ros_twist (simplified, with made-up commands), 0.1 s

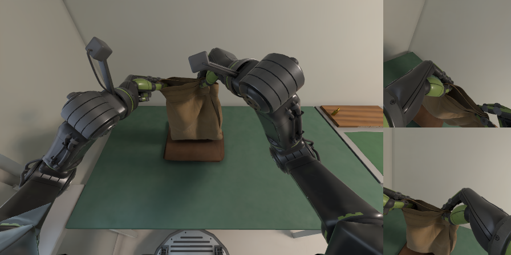R 470 -30 1193, 47 38 -79, 87 -7 48, 0, tips 14 36 126, 24 49 125, 7 51 126, -10 43 56, -22 42 51. L 480 85 1175, 58 -75 -32, -76 -64 13, 0, tips 13 -39 125, 23 -49 125, 7 -50 125, -10 -43 56, -22 -42 51. Base. Head 0 48. Camera 102 1 1408, 67 0 -75, 0 -100 0

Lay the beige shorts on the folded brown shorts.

right_twist: {linear: {x: -0.015, y: 0.014, z: -0.057}, angular: {x: -0.01, y: 0.10, z: 0.00}}
right_gripper: {position: 0.000}
right_thumb: {thumb_x: 0.000, thumb_y: 0.000, thumb_z: 0.000}
right_index: {index_x: 0.000, index_y: 0.000, index_z: 0.000}
right_middle: {middle_x: 0.000, middle_y: 0.000, middle_z: 0.000}
right_ring: {ring_x: 0.000, ring_y: 0.000, ring_z: 0.000}
right_little: {little_x: 0.000, little_y: 0.000, little_z: 0.000}
left_twist: {linear: {x: -0.014, y: 0.006, z: -0.042}, angular: {x: 0.00, y: 0.00, z: 0.00}}
left_gripper: {position: 0.000}
left_thumb: {thumb_x: 0.000, thumb_y: 0.000, thumb_z: 0.000}
left_index: {index_x: 0.000, index_y: 0.000, index_z: 0.000}
left_middle: {middle_x: 0.000, middle_y: 0.000, middle_z: 0.000}
left_ring: {ring_x: 0.000, ring_y: 0.000, ring_z: 0.000}
left_little: {little_x: 0.000, little_y: 0.000, little_z: 0.000}
cmd_vel: {linear: {x: 0.000, y: 0.000}, angular: {z: 0.00}}
head: {pan: 0.00, tilt: 0.00}
